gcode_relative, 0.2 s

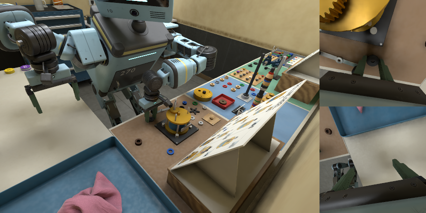R 295 -439 211, 0 0 -100, 0 -100 0, 110. L 375 -97 15, 0 0 -100, 0 -100 0, 35. Base. Camera 862 -513 577, -57 55 -61, 66 75 6

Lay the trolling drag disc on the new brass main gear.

T2 G91 G1 X1.8 Y1.6 Z23.9 A0.0 B0.0 C0.0 S25.0
